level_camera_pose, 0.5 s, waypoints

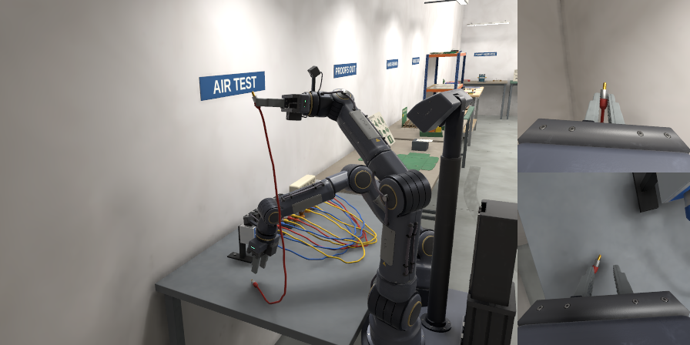R -26 681 1223, -20 96 17, 63 0 78, 33. L -1 110 1066, -98 -9 -19, -20 10 97, 13. Base. Camera 746, -1 27 96, 100 4 0
R494670556480596517563500578033 L500527516402491481480510597013 B500500500

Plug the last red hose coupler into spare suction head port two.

R489673553484598514567500575033 L498534518401499485485512598000
